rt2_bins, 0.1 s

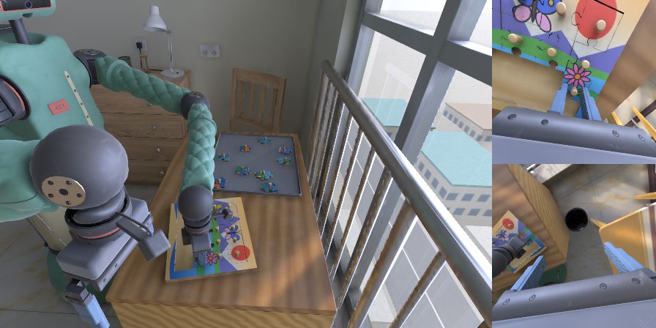R 828 -595 324, 0 0 -100, 0 -100 0, 110. L 810 -324 32, 0 0 -100, 51 -86 0, 25. Base. Camera 1053 -779 702, -21 80 -56, 96 26 2

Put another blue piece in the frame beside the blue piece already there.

0 128 128 128 128 128 128 0 128 130 136 128 128 128 196 128 128 128
